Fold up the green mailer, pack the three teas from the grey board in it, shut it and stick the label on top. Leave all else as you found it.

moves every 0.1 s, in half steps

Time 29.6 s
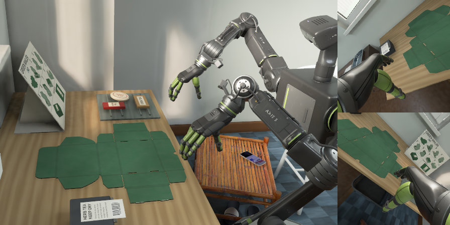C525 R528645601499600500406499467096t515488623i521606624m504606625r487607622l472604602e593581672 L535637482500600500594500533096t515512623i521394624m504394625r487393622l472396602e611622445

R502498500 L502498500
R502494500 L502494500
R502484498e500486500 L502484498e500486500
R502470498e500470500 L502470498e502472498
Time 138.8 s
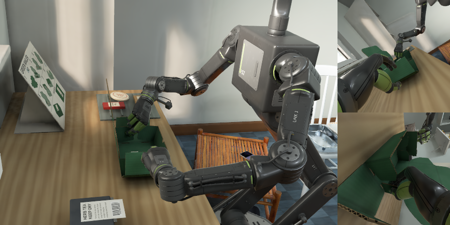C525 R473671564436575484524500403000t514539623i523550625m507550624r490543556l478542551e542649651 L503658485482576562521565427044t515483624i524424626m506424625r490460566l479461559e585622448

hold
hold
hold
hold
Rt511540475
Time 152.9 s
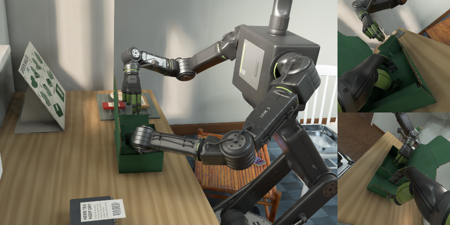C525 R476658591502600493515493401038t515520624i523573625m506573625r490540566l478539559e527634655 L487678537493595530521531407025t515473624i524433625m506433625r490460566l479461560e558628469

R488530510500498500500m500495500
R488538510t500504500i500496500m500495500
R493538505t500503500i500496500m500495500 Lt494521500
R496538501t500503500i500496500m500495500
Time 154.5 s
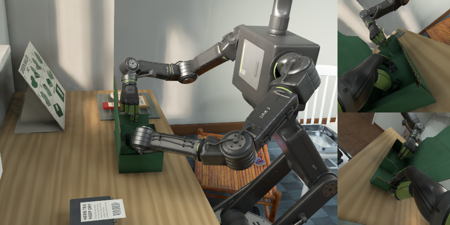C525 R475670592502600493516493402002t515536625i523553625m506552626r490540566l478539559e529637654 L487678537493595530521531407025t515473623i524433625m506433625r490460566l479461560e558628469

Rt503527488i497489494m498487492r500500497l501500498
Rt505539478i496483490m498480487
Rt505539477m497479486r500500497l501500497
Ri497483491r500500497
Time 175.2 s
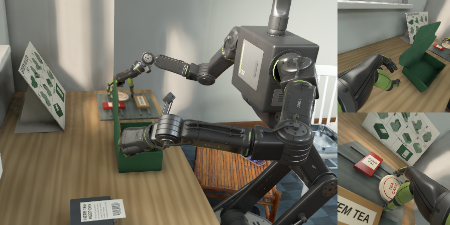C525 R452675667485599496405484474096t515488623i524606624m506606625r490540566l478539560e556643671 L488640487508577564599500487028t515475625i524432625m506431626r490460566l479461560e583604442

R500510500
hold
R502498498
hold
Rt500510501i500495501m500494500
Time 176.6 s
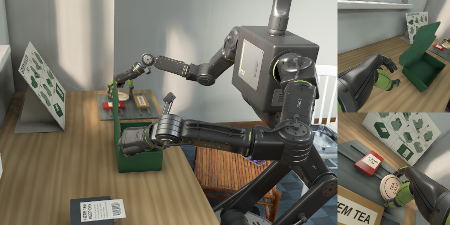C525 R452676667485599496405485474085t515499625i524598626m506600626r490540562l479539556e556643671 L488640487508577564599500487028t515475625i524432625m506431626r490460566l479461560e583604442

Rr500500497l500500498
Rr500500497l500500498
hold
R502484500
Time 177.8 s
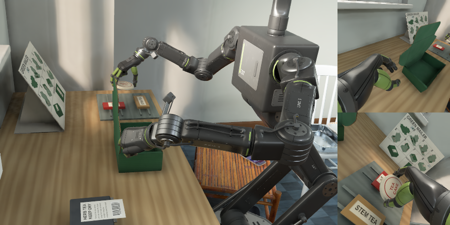C525 R460654647490599497412490453085t515499625i524598626m506600626r490542556l478541551e553639674 L488640487508577564599500487028t515475625i524432625m506431626r490460566l479461560e583604442

R537462405500472498500
R536466403500472498500
R536470403500470498500
R536478403500472498500
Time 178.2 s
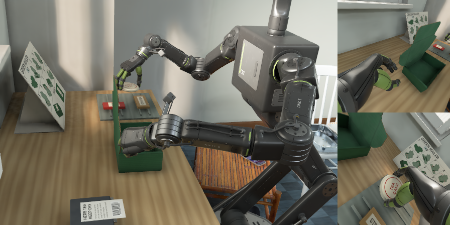C525 R467647626492600496424492436085t515499625i524598626m506600626r490543556l478542551e548638672 L488640487508577564599500487028t515475625i524432625m506431626r490460566l479461560e583604442

R536482401502472498500e469508468
R536488401503474496500e466510461
R534492398501476496500e465510457
R532496400500476498500e464512453
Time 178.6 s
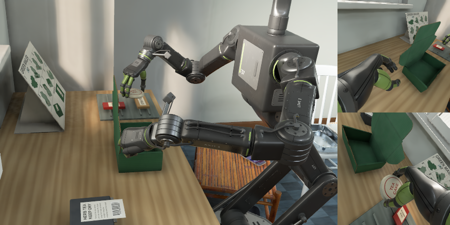C525 R474646604495600497437494422085t515499625i524598626m506600626r490543556l478542551e541640665 L488640487508577564599500487028t515475625i524432625m506431626r490460566l479461560e583604442

R530498398502476498500
R526498399502478498500
R523498396500478498500
R520502398500480498500
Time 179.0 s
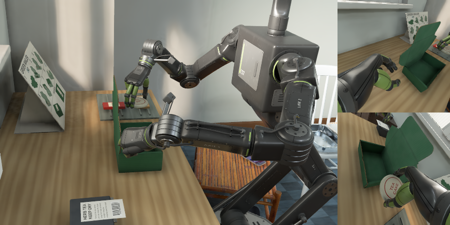C525 R479646582497600498451497413085t515499625i524598626m506600626r490543556l478542551e533641652 L488640487508577564599500487028t515475625i524432625m506431626r490460566l479461560e583604442

R518504398500480498500
R517506395500480498500
R516508397502482498500
R514510397502484498500
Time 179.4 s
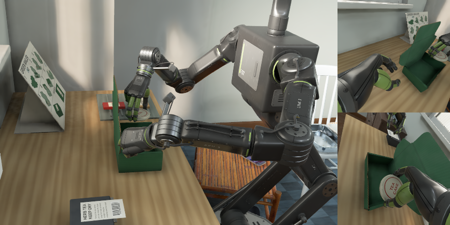C525 R483649559499600500464500407085t515499625i524598626m506600626r490543556l478542551e525641636 L488640487508577564599500487028t515475625i524432625m506431626r490460566l479461560e583604442

R512512399500484498500
R510510423500488500500e493498436
R506504465
hold
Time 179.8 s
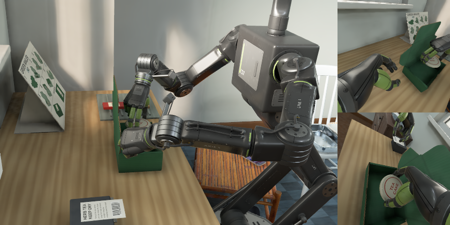C525 R484651545500600501470501404085t515499625i524598626m506600626r490543556l478542551e523640623 L488640486508576564599500487028t515475625i524432625m506431626r490460566l479461560e583604442

hold
hold
hold
hold
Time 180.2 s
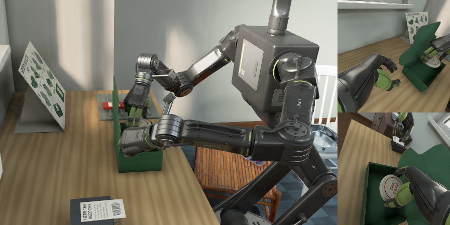C525 R484651546500600500470500405085t515499625i524598626m506600626r490543556l478542551e523641624 L488640487508577564599500487028t515475625i524432625m506431626r490460566l479461560e583604442

R501498504
hold
hold
Rt502548493i498475501m501474498
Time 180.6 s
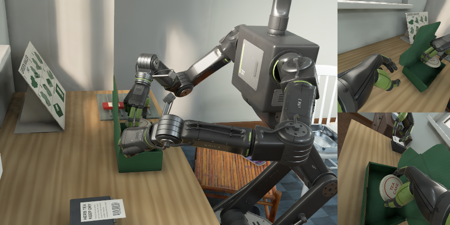C525 R484651546500600500470500405085t515499625i524598626m506600626r490543556l478542551e523641624 L488640487508576564599500487028t515475625i524432625m506431626r490460566l479461560e583604442

hold
R500502502
R502522500
R502546500
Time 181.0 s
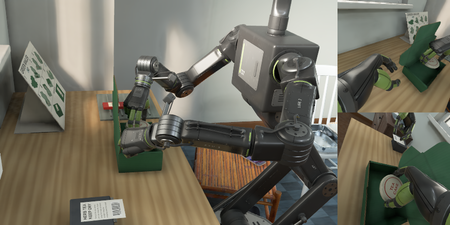C525 R484654546500600500470500404085t514499624i525597626m507600626r490543556l478542551e524641624 L488640487508576564599500487028t515475625i524432625m506431626r490460566l479461560e583604442

R502564500
R502570502
R504572503
R502566502
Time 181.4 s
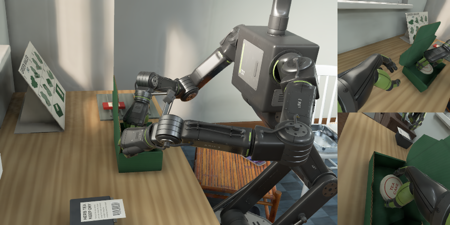C525 R484670546500600500470501405085t514499624i525597626m507600626r490543556l478542551e529646626 L488640487508577564599500487028t515475625i524432625m506431626r490460566l479461560e583604442

R502554502
R502538502
R502526502
R502516502t504549493i497476501
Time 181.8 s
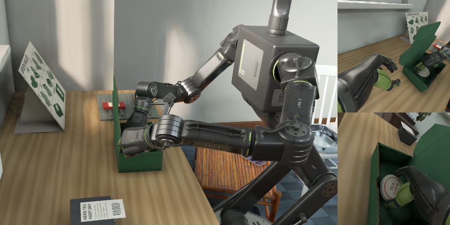C525 R484678546500600500470500405085t514499624i525597626m507600626r490543556l478542551e533649627 L488640487508577564599500487028t515475625i524432625m506431626r490460566l479461560e583604442

R502506500
hold
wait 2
R502496502t502525500i498488501m500487500
Rt499500500i500499500m500499500
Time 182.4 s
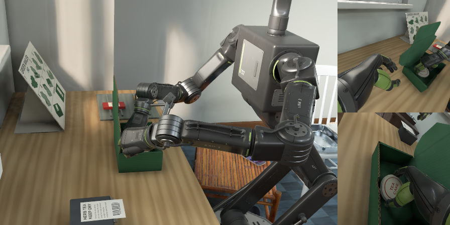C525 R484679546500600500470500405085t514499624i524597626m507600626r490543556l478542551e533649627 L488640487508576564599500487028t515475625i524432625m506431626r490460566l479461560e583604442

R502494502t500498500i500502500m500502500
Rt500497500i500501501m500504500
R500494502t501493499i500506499m500505500r500499502l500499501
R502490502t501493499i500506499m500505500r500496503l501498505
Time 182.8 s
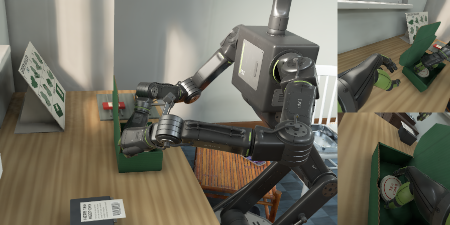C525 R484678546500600500470500405092t514495624i524600626m507603626r490543556l478542551e533649627 L488640487508576564599500487028t515475625i524432625m506431626r490460566l479461560e583604442

R502472502m500503500r500499505l500499504
R502452502m500501500r500499504l501498504
R500434502t500499500i499501500r500501505l501499504
R502420502l501499504
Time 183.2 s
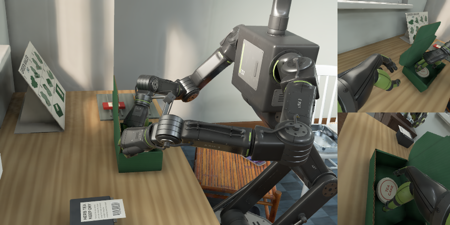C525 R484669546500600500470500405096t515488623i524604625m507606626r490541562l479539556e530647627 L488640487508576564599500487028t515475625i524432625m506431626r490460566l479461560e583604442

R502408502r500501503
R500406502r500500502
R502438502l500500501
R502478502r500499501
